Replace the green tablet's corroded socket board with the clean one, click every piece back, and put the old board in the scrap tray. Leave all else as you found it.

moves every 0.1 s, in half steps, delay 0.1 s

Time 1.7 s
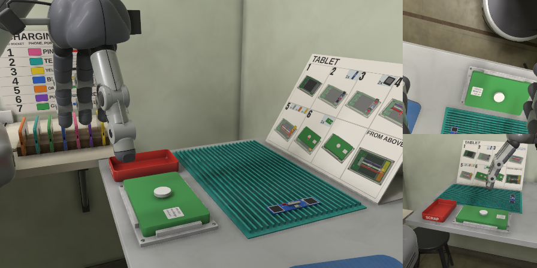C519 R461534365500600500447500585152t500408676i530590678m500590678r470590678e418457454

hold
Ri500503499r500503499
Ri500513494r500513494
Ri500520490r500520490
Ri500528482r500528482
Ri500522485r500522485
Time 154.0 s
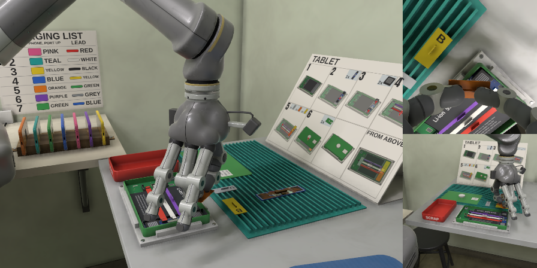C519 R494574392499600497446497416010t500481658i530616664m500515660r470616664e430470458

R436508461500562502500
R446510469500552502500e510520516
R456514476500542502500
R468516482498534502500
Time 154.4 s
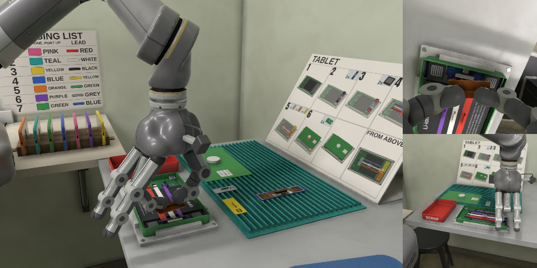C519 R481576384498600498414497449010t500481658i530616664m500515660r470616664e430472462

R482516488498522502500
R492514496500512502500
R498508498
R498502498500502500500
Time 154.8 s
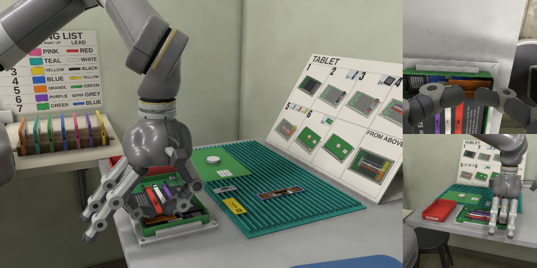C519 R477580382496600499407496462010t500481658i530616664m500515660r470616664e432476463

R500500500
hold
hold
hold
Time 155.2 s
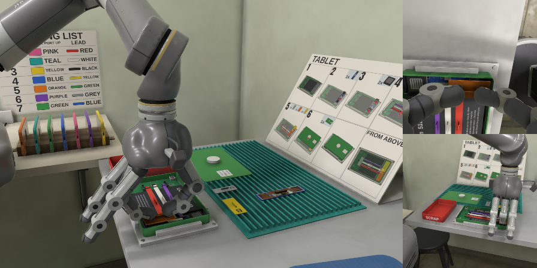C519 R477580382497600499407496463010t500481658i530616664m500515660r470616664e433476463

R500504502
R500508504
R500508502
R500506500
R500504498
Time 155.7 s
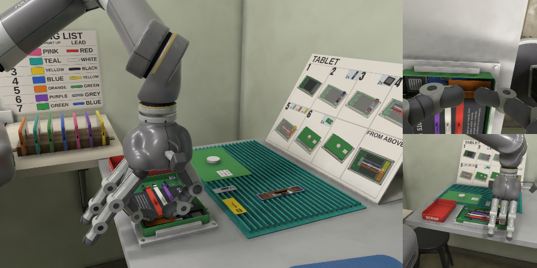C519 R477581383497600499407496463010t500481658i530616664m500515660r470616664e433477463

R502502496i500499500
R500502498
R498502502
hold
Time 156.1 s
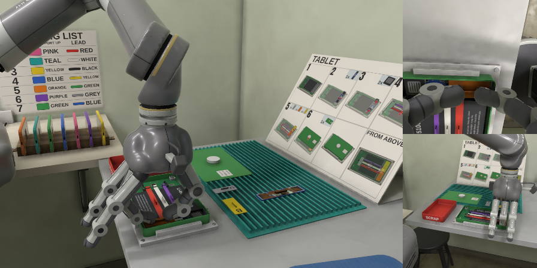C519 R477582382497600499407496463010t500481658i530615665m500515660r470616664e434477463

R500500500
hold
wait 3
R500498500t500499500m500499500
R500496500t500498500m500502500
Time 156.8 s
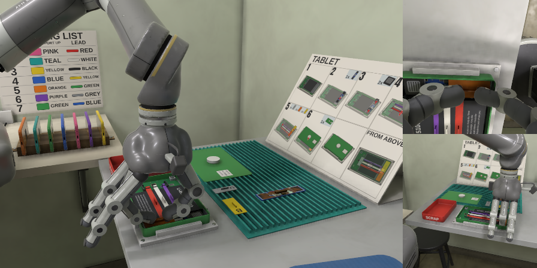C519 R477582382497600499407496463011t500481658i530615664m500515660r470616664e433477463

R500492500
R500490500502498496500i500503498m500503500r500502498
R498492500502498492500i500506496r500505496
R498496498i500507494r500507494
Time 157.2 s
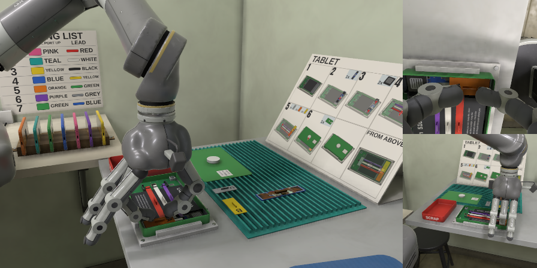C519 R477580382499600499408499462014t500480658i530616664m500517660r470616664e433476463

Ri500506495r500506495
Rr500504496
Ri500503498r500503498
Rt500504500m500496500
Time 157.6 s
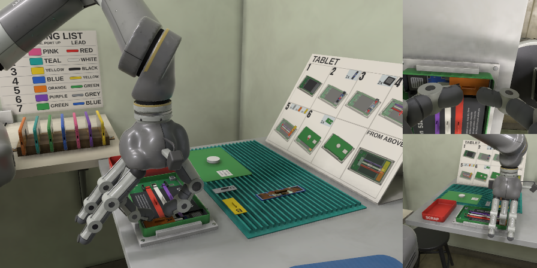C519 R477580382500600499408500462015t500480658i530623658m500518660r470623658e432475463

Rt500505500i500501499m500495500
Rm500495500
Rt500504500m500495500
R500498500t500504500m500495500
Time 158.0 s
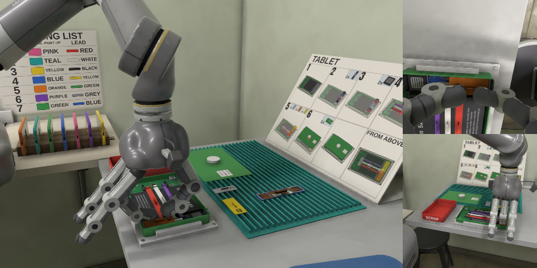C519 R477580382500600499408500462006t500484658i530624657m500514660r470624657e432475463

Rm500495500
Rt500504500m500495500
Rt500504500
R500502500t500504500
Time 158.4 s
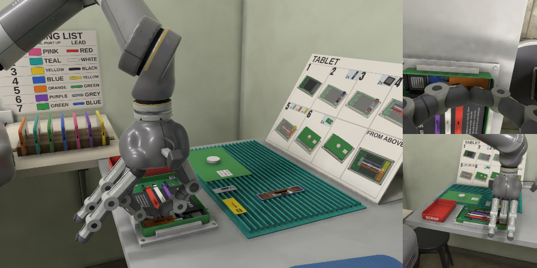C519 R477580382500600499408500462000t500487658i530625657m500508660r470624657e432475463

R500504500502500500500t500501499i500498502m500497498r500499501
R500508500i500495504m500496498r500498502
R500514500t500501499i500494505r500497503
R498516500t500501499i500494505r500497503
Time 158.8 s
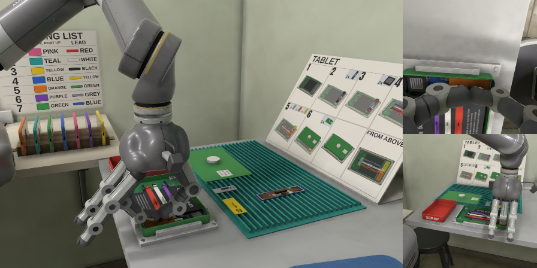C519 R477581382500600500408500462000t500488658i530622659m500508660r470623658e432475462

R498520500i500496504r500497502
R500526500i500497503
R500532502i500497502
R500536502i500501499r500502498
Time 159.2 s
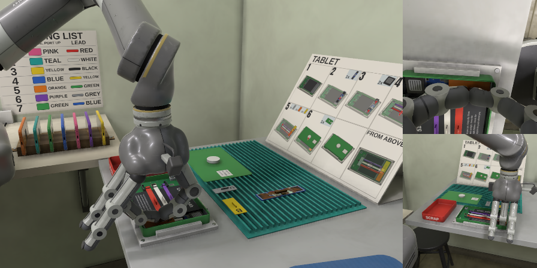C519 R477582382501600500408501462000t500488656i530617663m500508658r470616664e433476462

Ri500501499
R498532500i500499500
hold
hold
R500504502500496502500t500500503i500501500m500498503r500503498
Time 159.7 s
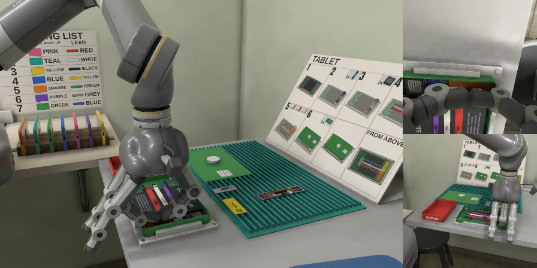C519 R477582382501600500408501462000t500488655i530615664m500508656r470614666e433476462

R502476502500488502500t500497503i500505497m500504503r500507494
R514462508500468502500t500493502i500508494m500510502r500508493
R528458514500450502500t500492501i500507494m500511501r500509492
R546470523498436502500t500493500r500509492
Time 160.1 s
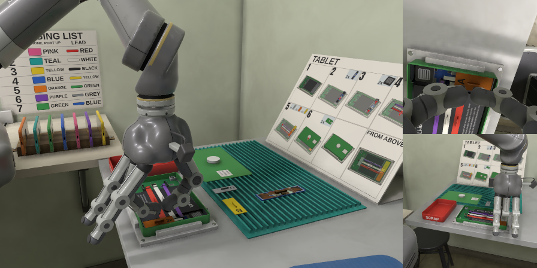C519 R479577383500600500416500446005t500484658i530621661m500513660r470616664e430472461

R560480531498426502500t500496500m500504500r500507494
R564486535498422500500r500503497
R566492533500422500500i500501499r500505496
R566498533500422500500e510498478
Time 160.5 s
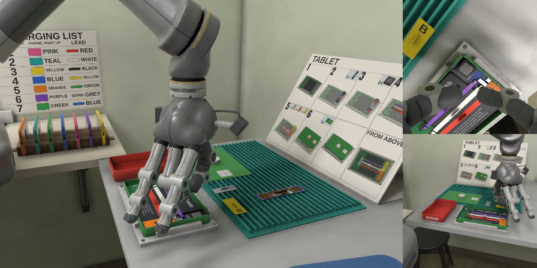C519 R492572390499600498458498409016t500479658i530624657m500519660r470620661e428466456

R566502533498424500500r500503497
R564506535498426498500r500504496
R560506533500428498500r500504496
R546508523500444498500r500505496
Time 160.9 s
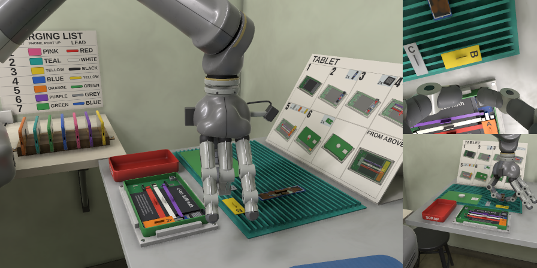C519 R507573397500600497515497401017t500479658i530625657m500519660r470620661e430466451

R530506514500464498500
R514504508500482498500
hold
hold
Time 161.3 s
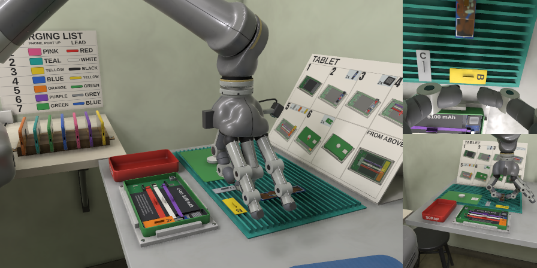C519 R513574400501600497539497408017t500479658i530625657m500519660r470625657e433467448

hold
R498516500
R498534498500502500500
R498540498
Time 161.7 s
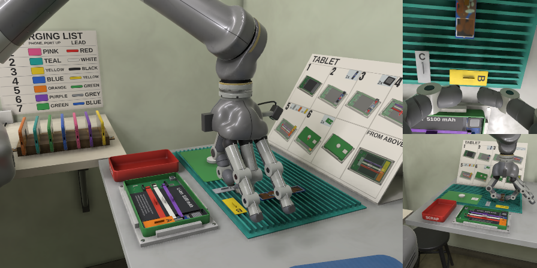C519 R512577400502600497538497408017t500479658i530625657m500519660r470625657e433467448

R500534500
R498526500
R500518500
R500508500
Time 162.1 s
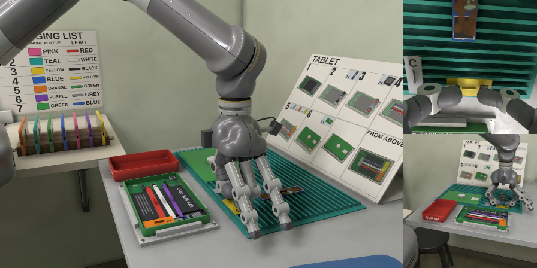C519 R512583400501600497538497408017t500479658i530625657m500519660r470625657e436470449

R500502500
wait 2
Rt500505500m500495500
hold
Rt500505500m500495500
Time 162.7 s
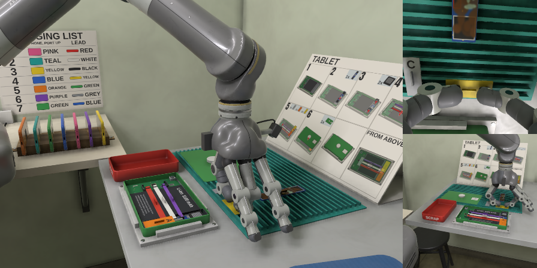C519 R512584400502600497538497408013t500480658i530625657m500517660r470625657e436471449

Rt500504500m500495500
Rt500500499i500498502m500497498r500498502
Ri500495504r500496503
R500496500500496500500i500493506r500496504
R498484498500488500500i500494505
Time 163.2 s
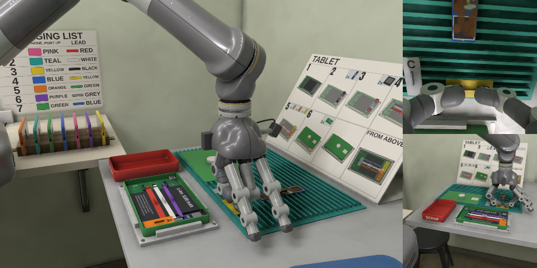C519 R512584400502600497538497408010t500482658i530623658m500515661r470623658e436471449

R494474496500474500500i500496504m500499499r500495504
R486468492500454500500i500497502r500497502
R478470488500436500500
R466472480500426500500i500500499m500498499r500498502
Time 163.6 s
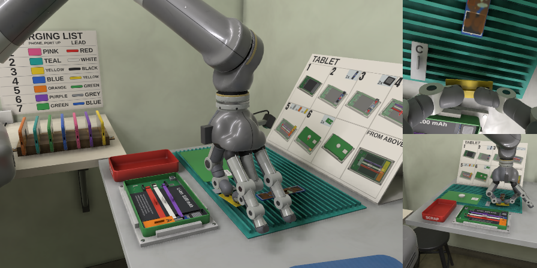C519 R511579399502600497556497417011t500481658i530617663m500515660r470618663e433466445

R456480474500422502500i500499500e464456460
R454488473500418502500
R456496476500420500500i500499501r500502499
R458500474500426500500
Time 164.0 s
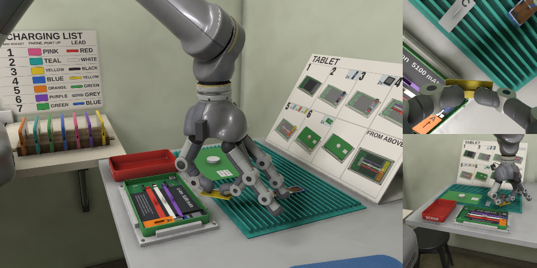C519 R502575394503600499593497464011t500481658i530615664m500515660r470617664e425456436

R462504478500434500500
R468510482500444500500
R474512486500454502500
R482514490498462502500
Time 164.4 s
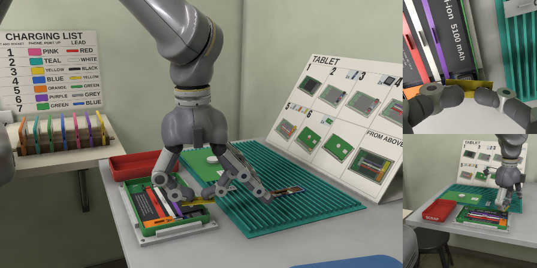C519 R494576389504600501599496514010t500481658i530615664m500515660r470618663e419450427

R490514494500472500500
R494514498500482500500
R498510500500492500500
R500504500500498500500
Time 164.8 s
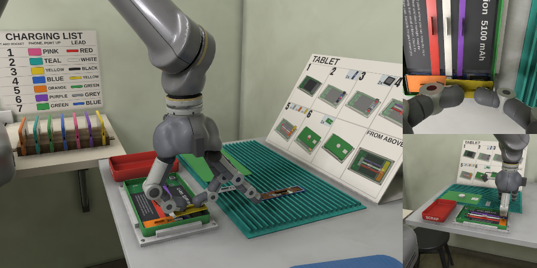C519 R491579388503600502593496537010t500481658i530615664m500515660r470618663e419450424

hold
hold
hold
R500506500
R500510502
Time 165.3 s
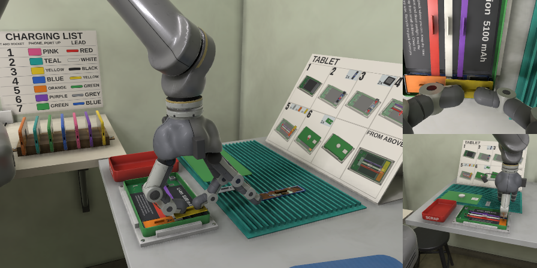C519 R491579388503600502593496537010t500481658i530615664m500515660r470618663e419450423

R500510502
R500508500
R500504496
R502502496
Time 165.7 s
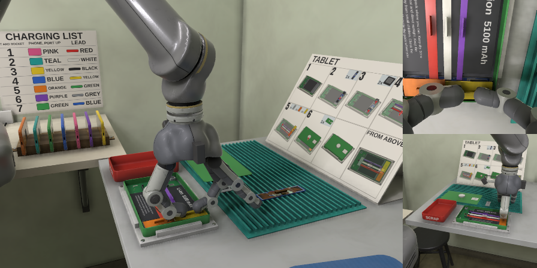C519 R491582388503600502593496537011t500481658i530615664m500515660r470618663e420451423

Rt500502499m500498500
R500500502
hold
hold
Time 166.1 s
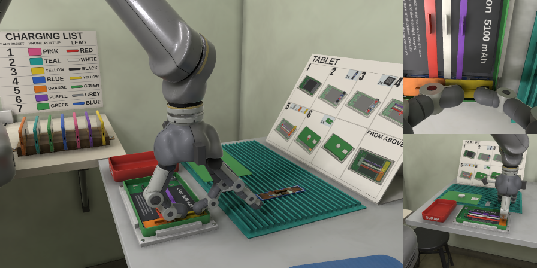C519 R491582388503600502593496537010t500481658i530615664m500515660r470618663e421451423

hold
Rt500501500m500499500r500501499
R500498500t500500499m500499500r500501500
R500496500t500498500m500502500
R500494500
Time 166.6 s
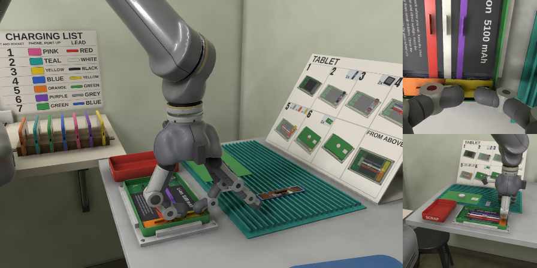C519 R491581388503600502593496537010t500481658i530615664m500515661r470617663e421451423

R500492500498500504500i500501499m500503500
R500492502496500506500i500505496r500504497
R500496502498500506500i500507495r500505496
Ri500507495r500505496
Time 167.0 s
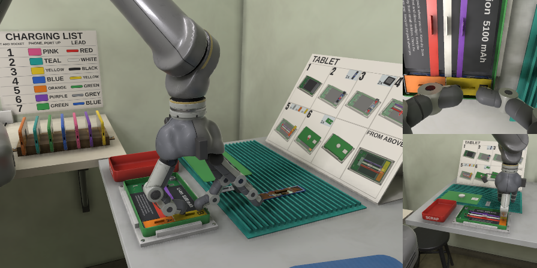C519 R491580388501600500593499538015t500480658i530617662m500518661r470620661e421451424

Ri500505496r500503497
hold
Rt500504500i500502498m500495499
Rt500505500m500494499
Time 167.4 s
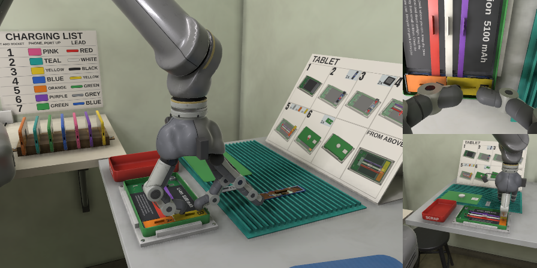C519 R491580388500600500593500538015t500479658i530624658m500518661r470621660e421452424

hold
Rt500504500m500495500
Rt500504500m500495500r500504496
Rm500495500
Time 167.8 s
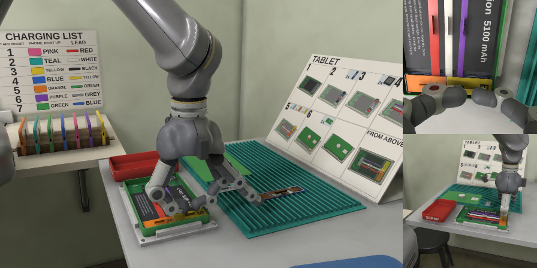C519 R491580388500600500593500537004t500484658i530625657m500511660r470621661e421452424

Rt500504500m500496500
Rt500504500
Rt500504500
R500504500t500501499i500498502m500497499r500504497
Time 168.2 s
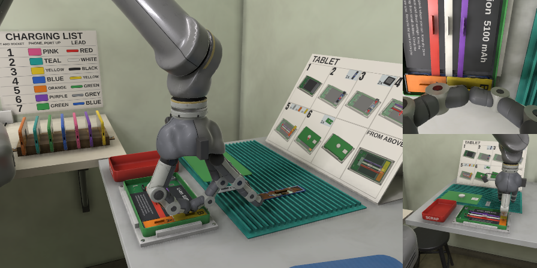C519 R491580388500600500593500537000t500488658i530625657m500508661r470620661e421452424

R500510500i500495504r500502498
R500514500i500494505m500496498r500500499
R500516500t500501499i500495504r500498501
R500522500i500496503r500495504
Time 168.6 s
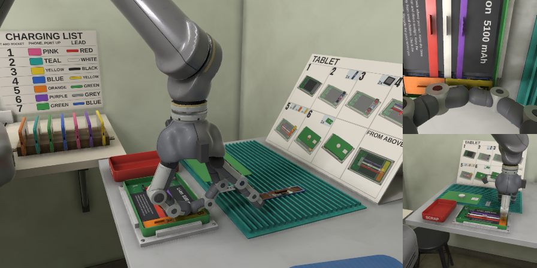C519 R491581388500600500593500537000t500487657i530620661m500507660r470621660e422452424

R500526500i500496503
R500532500r500496503
R500536500
hold
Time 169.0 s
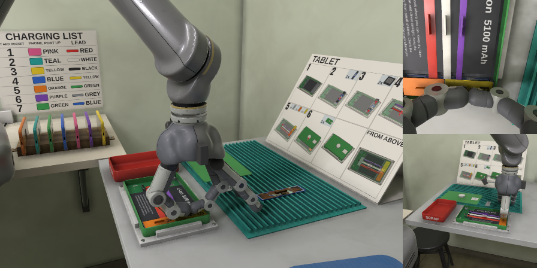C519 R491582388501600500593500537000t500487655i530616664m500507657r470616664e423452424

hold
R500502502
R504472508t500500503i500502499m500501503r500502499
R516454526500500498500t500495502i500506496m500508502r500506495
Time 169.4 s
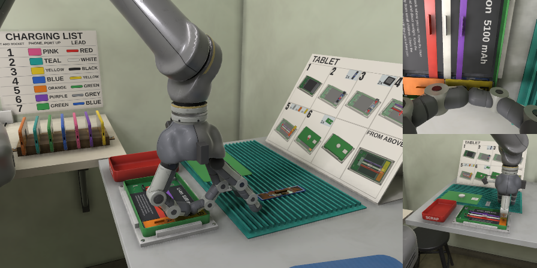C519 R492581388500600500593500537000t500487657i530616664m500507659r470616664e422452424

R527452548t500492500i500508493m500511500r500508494e482490524
R541470570502500498500m500510500r500507494e500502532
R551486585t500495500
R553498587500500498500
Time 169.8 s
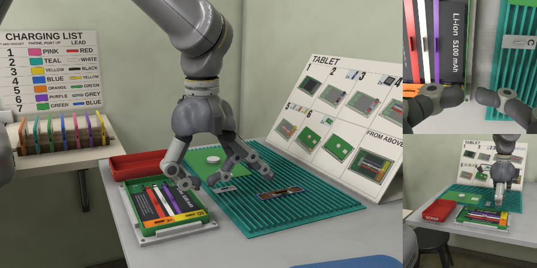C519 R499573400502600501593498537013t500480658i530623658m500517660r470624658e419451429

R551506585
R539508566502500498500
R526508542
R512504520
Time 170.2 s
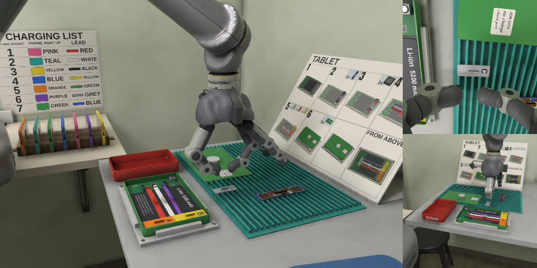C519 R509574416502600501593497537016t500479658i530624657m500519660r470625657e424455436

hold
hold
hold
hold
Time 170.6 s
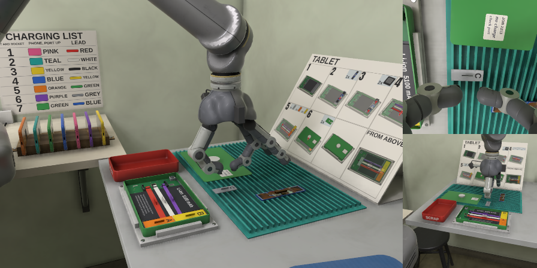C519 R510574418503600501593497537016t500479658i530624657m500519660r470625657e424456437

R498518500500498498500
R498534500
R498540500500498500500
R498536500
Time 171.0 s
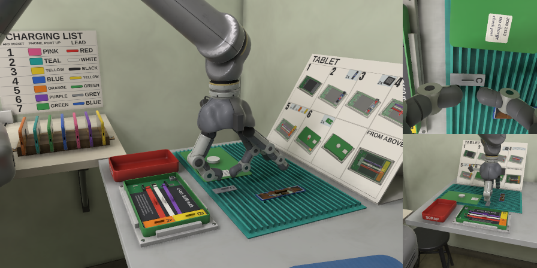C519 R509579418503600501592496538016t500479658i530624657m500519660r470625657e425457437

R498526502
R500518502
R500510500
hold
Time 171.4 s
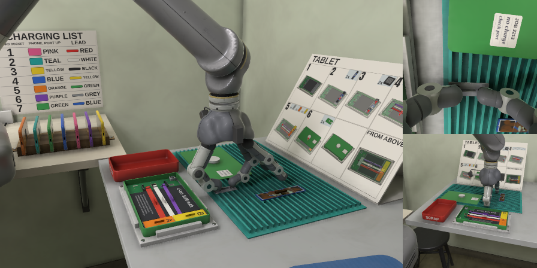C519 R509584418503600501592497539016t500479658i530624657m500519660r470625657e428459437

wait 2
Rt500505500m500496500
Rt500506500m500495500
Rm500495500
Rt500501500m500499500
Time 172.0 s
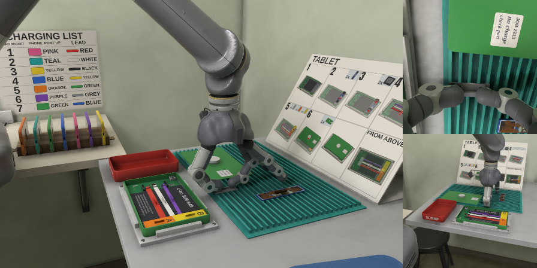C519 R509584418503600501592496538011t500482658i530624657m500516660r470625657e428459437

Rt500500499i500498502m500498499r500498502
Ri500497503r500496504
R500498500t500501499i500496504m500497499r500495505
R498486500i500495504m500497499r500494505
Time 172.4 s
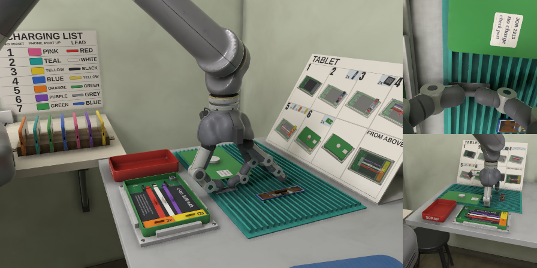C519 R509584418503600501592496538010t500482658i530623659m500516660r470623659e428459437

R492472500i500494505r500497503
R470464500
R446464501r500499501
R424472503i500498501r500499500
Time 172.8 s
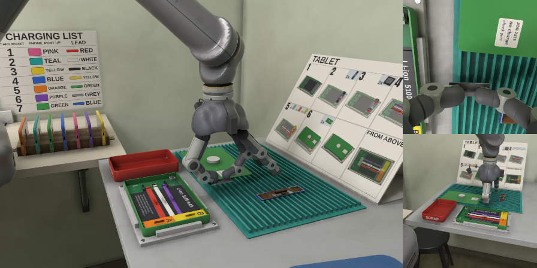C519 R505578418504600501592496539010t500482658i530617663m500516660r470619662e424455436

R410482503r500500499
R410492501
R416498501r500498501
R428506501
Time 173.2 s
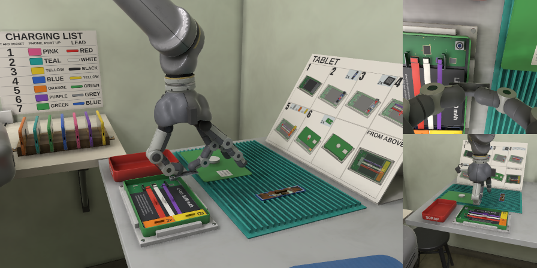C519 R486575418504600502592496539010t500482658i530615664m500516660r470618662e409446433

R440510501500502502500
R452514501
R464518502
R480518500
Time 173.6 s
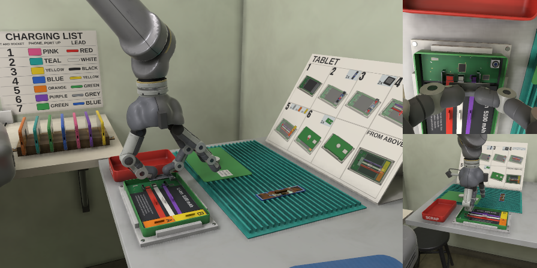C519 R473577419504600502592496538010t500482658i530615664m500516660r470615664e399441430

R492516500
R498510500
hold
hold
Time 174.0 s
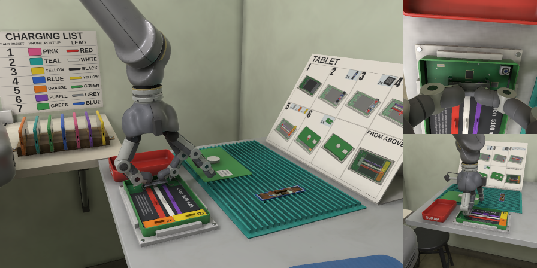C519 R471580419503600502593496538010t500482658i530615664m500516660r470615664e400442430

hold
R500506500498500504500
R500514500496500506500
R500518500498500504500
R500516500e514508514
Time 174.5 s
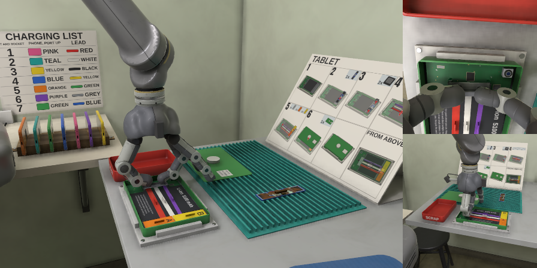C519 R471582419501600500593500538010t500481658i530615664m500515660r470615664e402443432

R500520500
R500526500
R500530500
R500534500
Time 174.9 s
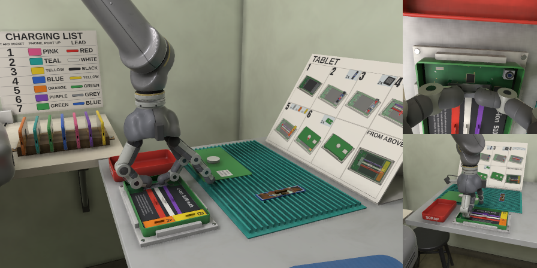C519 R471583419501600500593499538011t500481656i530615664m500516658r470615664e404443433

R500534500
R500530500
R500514500
R500496500
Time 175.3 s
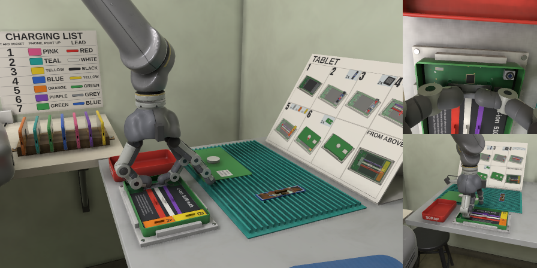C519 R471583419500600500593500538012t500481655i530615664m500516657r470615664e404444434

R500494500
R500494500
R500494500
R500494500
